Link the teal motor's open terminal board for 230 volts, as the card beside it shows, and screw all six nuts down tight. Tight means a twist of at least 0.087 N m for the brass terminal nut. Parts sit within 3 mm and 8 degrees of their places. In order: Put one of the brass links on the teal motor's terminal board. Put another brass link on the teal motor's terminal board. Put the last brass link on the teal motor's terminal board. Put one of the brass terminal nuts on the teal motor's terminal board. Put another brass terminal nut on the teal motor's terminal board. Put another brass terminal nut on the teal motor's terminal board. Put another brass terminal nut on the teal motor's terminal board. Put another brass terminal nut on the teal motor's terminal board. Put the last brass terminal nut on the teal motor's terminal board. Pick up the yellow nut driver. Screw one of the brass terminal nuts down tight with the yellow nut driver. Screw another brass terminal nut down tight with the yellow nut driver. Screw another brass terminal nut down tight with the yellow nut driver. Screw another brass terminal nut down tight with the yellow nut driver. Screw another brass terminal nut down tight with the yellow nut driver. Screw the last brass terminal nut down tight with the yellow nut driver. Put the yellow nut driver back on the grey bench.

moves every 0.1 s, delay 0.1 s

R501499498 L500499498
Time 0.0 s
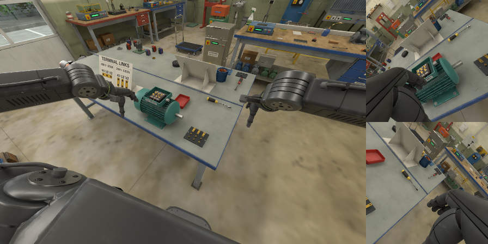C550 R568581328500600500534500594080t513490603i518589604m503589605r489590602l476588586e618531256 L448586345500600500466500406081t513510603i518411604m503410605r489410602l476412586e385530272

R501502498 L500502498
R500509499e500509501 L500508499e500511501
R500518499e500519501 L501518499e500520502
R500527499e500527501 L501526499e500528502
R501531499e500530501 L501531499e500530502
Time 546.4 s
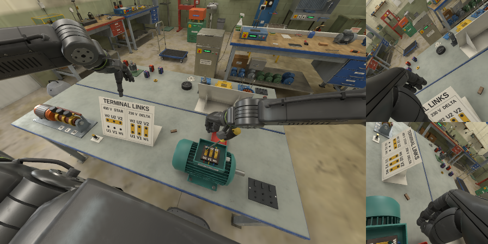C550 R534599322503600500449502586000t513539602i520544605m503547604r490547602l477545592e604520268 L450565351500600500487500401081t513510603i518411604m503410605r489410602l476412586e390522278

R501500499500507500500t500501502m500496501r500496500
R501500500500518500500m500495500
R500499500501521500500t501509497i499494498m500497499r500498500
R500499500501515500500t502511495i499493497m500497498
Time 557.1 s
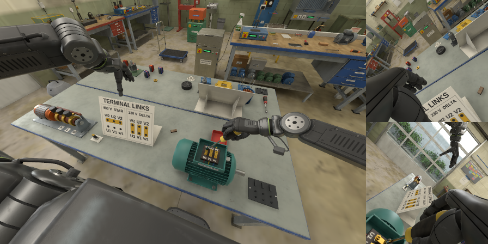C550 R551600317466593516413463532027t513515605i518553606m503557606r489553603l477555592e627552244 L450565351500600500487500401081t513510603i518411604m503410605r489410602l476412586e390521278

Rt501512498i499495498m500496499
R500500499t501520496i499493497m500494499
Rt502521495i499491496m500495498
Rt502521494i499489495m500494498
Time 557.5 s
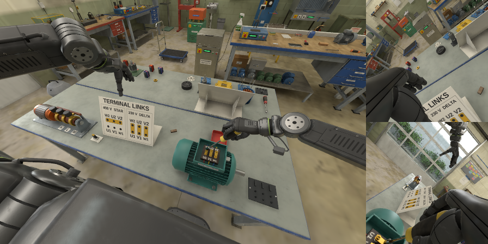C550 R551600317466593516413463532024t513518605i518552606m503557605r489548603l477550592e627552244 L450565351500600500487500401081t513510603i518411604m503410605r489410602l476412586e390521278

Rt502521494i499487495
Rm501493498
hold
hold
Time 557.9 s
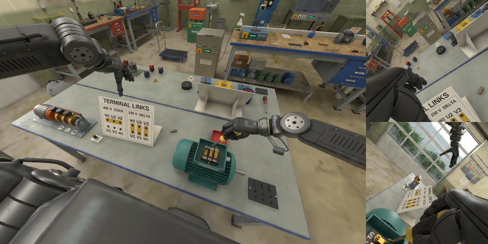C550 R551600317466593516413463532023t513519604i517552605m503557605r489548603l477550592e627553244 L450565351500600500487500401081t513510603i518411604m503410605r489410602l476412586e390521278

R489495502498500493500
R477491505496499486500e484463533
R468489508495499481500e474448545
R465490508494500479500t501522493i500486495m500492497e466442546
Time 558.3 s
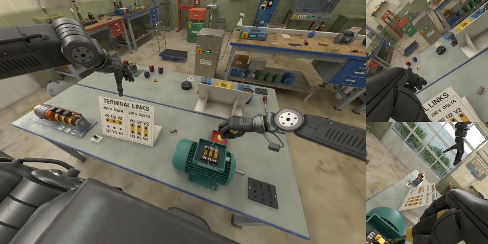C550 R546600318475596513410472533023t513519604i517552605m504557605r489548603l477550592e624549249 L450565352500600500487500401081t513510603i518411604m503410605r489410602l476412586e389522278

R465493508494500478500t502525492i500484494m500491497
R468494507495500479500t502528490i499483493m500490496
R478493504497500485500
R490491501t502530489i498482493m501487495r501495498l500497500
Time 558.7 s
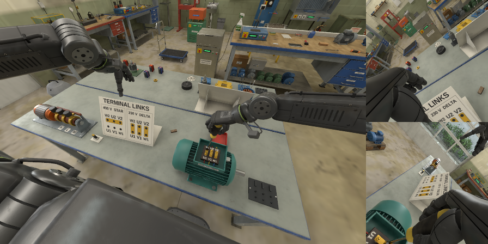C550 R536597321499600506406497533022t513520604i519551605m503557605r489549603l477550592e612530263 L450565351500600500487500401081t513510603i518411604m503410605r489410602l476412586e390521277

R498487499
R503484498
R507483496
R512483494
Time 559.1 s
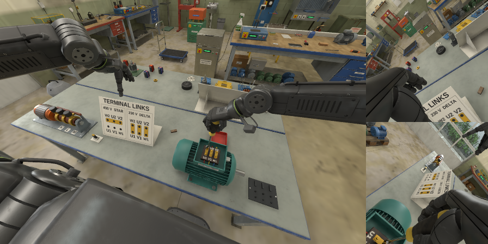C550 R535593321503600506406501534021t513519604i521549605m503557605r490548602l477547592e608525266 L450565351500600500487500401081t513510603i518411604m503410605r489410602l476412586e390521278

R522487491
R531492488e520502477
R532497487
R527499489
